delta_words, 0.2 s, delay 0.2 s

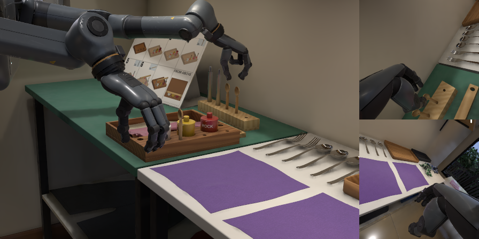R -69 308 894, 0 100 -1, 88 -1 -48, 55, tips 16 11 124, 27 82 125, 6 83 125, -16 83 121. L 181 300 1500, 7 99 9, -99 8 -15, 24, tips 16 -26 124, 25 -67 125, 6 -67 124, -13 -40 66. Base. Camera 1264, 0 29 96, 100 -2 0

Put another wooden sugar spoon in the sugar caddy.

R right 0 open 1t500500500i500500500m500500500r500500500 L right 10 down 9 away 14 tipaway 0 close 1t500499500i500500500m500500500r500500500 B500500500
